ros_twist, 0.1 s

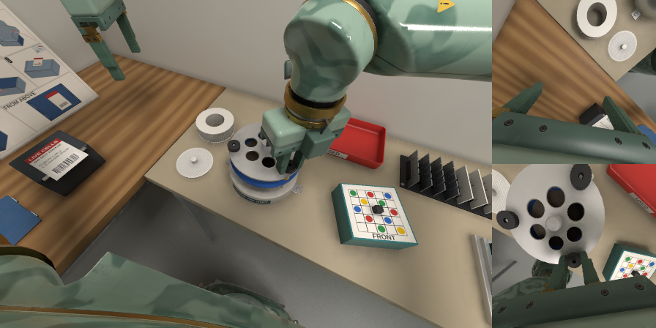R 408 1 132, -1 0 -100, 62 -79 0, 24. L 528 403 206, 0 0 -100, -94 -35 0, 110. Base. Head 17 56. Camera 204 22 409, 54 17 -83, 30 -95 0

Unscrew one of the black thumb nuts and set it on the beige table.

right_twist: {linear: {x: 0.000, y: 0.000, z: 0.000}, angular: {x: 0.02, y: -0.03, z: 2.24}}
right_gripper: {position: 0.010}
left_twist: {linear: {x: 0.000, y: 0.000, z: 0.000}, angular: {x: 0.00, y: 0.00, z: 0.00}}
left_gripper: {position: 0.110}
cmd_vel: {linear: {x: 0.000, y: 0.000}, angular: {z: 0.00}}
head: {pan: 0.00, tilt: 0.00}
